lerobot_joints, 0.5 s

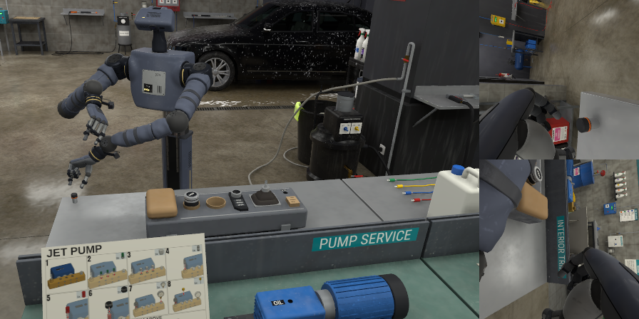R joints 58 20 -51 104 38 -77 -22, 602 -15 321, 56 -19 -81, 32 95 0, 34, tips 15 13 124, 15 81 125, 7 43 74, -10 40 66, -22 39 60. L joints 67 7 -102 74 42 -26 -13, 571 -139 88, 59 -4 -81, 8 100 1, 30, tips 15 -16 124, 15 -78 126, 6 -43 75, -10 -40 66, -22 -39 59. Torso joints 792. Base. Camera 1851 966 914, -88 -26 -40, -31 95 4
{"right_j1.pos": 58.1, "right_j2.pos": 19.7, "right_j3.pos": -50.6, "right_j4.pos": 104.0, "right_j5.pos": 38.0, "right_j6.pos": -77.1, "right_j7.pos": -22.0, "right_grip.pos": 35, "right_thumb_x.pos": 15.1, "right_thumb_y.pos": 13.0, "right_thumb_z.pos": 124.4, "right_index_x.pos": 14.8, "right_index_y.pos": 80.8, "right_index_z.pos": 125.4, "right_middle_x.pos": 6.6, "right_middle_y.pos": 43.2, "right_middle_z.pos": 74.2, "right_ring_x.pos": -9.9, "right_ring_y.pos": 39.9, "right_ring_z.pos": 65.7, "right_little_x.pos": -21.5, "right_little_y.pos": 39.3, "right_little_z.pos": 59.7, "left_j1.pos": 67.4, "left_j2.pos": 6.9, "left_j3.pos": -101.6, "left_j4.pos": 74.3, "left_j5.pos": 41.5, "left_j6.pos": -25.8, "left_j7.pos": -13.0, "left_grip.pos": 31, "left_thumb_x.pos": 15.1, "left_thumb_y.pos": -16.2, "left_thumb_z.pos": 124.4, "left_index_x.pos": 15.3, "left_index_y.pos": -78.1, "left_index_z.pos": 125.5, "left_middle_x.pos": 6.1, "left_middle_y.pos": -43.5, "left_middle_z.pos": 74.7, "left_ring_x.pos": -10.0, "left_ring_y.pos": -40.4, "left_ring_z.pos": 66.4, "left_little_x.pos": -21.7, "left_little_y.pos": -39.3, "left_little_z.pos": 59.3, "t1.pos": 792.4, "forward.pos": 0.0, "left.pos": 0.0, "turn_left.pos": 0.0}

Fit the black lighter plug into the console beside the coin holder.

{"right_j1.pos": 58.1, "right_j2.pos": 19.8, "right_j3.pos": -50.6, "right_j4.pos": 104.0, "right_j5.pos": 38.2, "right_j6.pos": -77.0, "right_j7.pos": -22.0, "right_grip.pos": 35, "right_thumb_x.pos": 15.0, "right_thumb_y.pos": 12.6, "right_thumb_z.pos": 124.4, "right_index_x.pos": 15.0, "right_index_y.pos": 81.4, "right_index_z.pos": 125.4, "right_middle_x.pos": 6.6, "right_middle_y.pos": 43.2, "right_middle_z.pos": 74.3, "right_ring_x.pos": -9.9, "right_ring_y.pos": 39.8, "right_ring_z.pos": 65.6, "right_little_x.pos": -21.5, "right_little_y.pos": 39.5, "right_little_z.pos": 59.5, "left_j1.pos": 66.9, "left_j2.pos": 3.6, "left_j3.pos": -104.1, "left_j4.pos": 67.8, "left_j5.pos": 45.2, "left_j6.pos": -20.8, "left_j7.pos": -16.5, "left_grip.pos": 31, "left_thumb_x.pos": 15.2, "left_thumb_y.pos": -16.1, "left_thumb_z.pos": 124.4, "left_index_x.pos": 15.4, "left_index_y.pos": -78.1, "left_index_z.pos": 125.1, "left_middle_x.pos": 6.1, "left_middle_y.pos": -42.8, "left_middle_z.pos": 74.2, "left_ring_x.pos": -10.0, "left_ring_y.pos": -40.4, "left_ring_z.pos": 66.7, "left_little_x.pos": -21.0, "left_little_y.pos": -39.3, "left_little_z.pos": 58.7, "t1.pos": 792.4, "forward.pos": 0.1, "left.pos": 0.0, "turn_left.pos": 0.0}
